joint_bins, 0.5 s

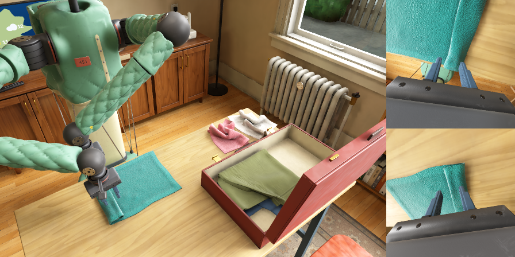R joints 92 47 -108 109 -90 68 -119, 718 -185 87, 1 14 -99, -1 -99 -14, 39. L joints 110 -2 -124 107 105 -60 97, 554 -185 86, 0 14 -99, 0 -99 -14, 41. Torso joints 647. Base. Camera 1415 -301 939, -64 44 -63, 56 83 1

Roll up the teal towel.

125 130 127 127 126 127 125 90 124 124 127 124 124 131 130 95 128 128 128 128
